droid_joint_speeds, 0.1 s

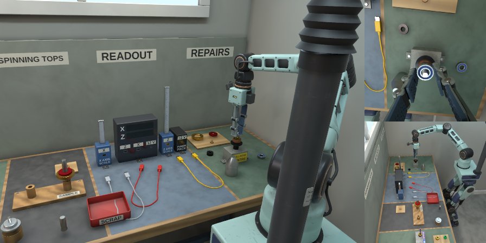R joints 63 63 76 82 120 -82 -8, 553 -218 141, -1 1 -100, 36 -93 -1, 33. Torso joints 403. Base. Camera -348 456 621, 84 -39 -38, -41 -91 3

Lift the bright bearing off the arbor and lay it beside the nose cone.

[-0.07, -0.24, -0.32, 0.00, 0.29, 0.22, 1.94, 0.84, 0.001, 0.000, 0.000, 0.00]
